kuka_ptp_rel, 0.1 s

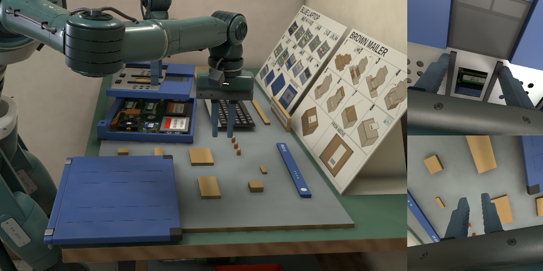R joints 79 65 -83 100 -95 89 -39, 455 -344 115, 0 0 -100, -96 27 0, 19. L joints 102 31 -112 112 -86 72 62, 396 98 108, 0 0 -100, -29 -96 0, 72. Torso joints 422. Base. Camera 151 -1304 506, 25 90 -37, 97 -25 3

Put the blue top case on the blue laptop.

L: PTP_REL {A1 -0.33, A2 -3.27, A3 0.56, A4 -1.25, A5 0.33, A6 -0.09, A7 2.02}
L: GRIP(58.1)
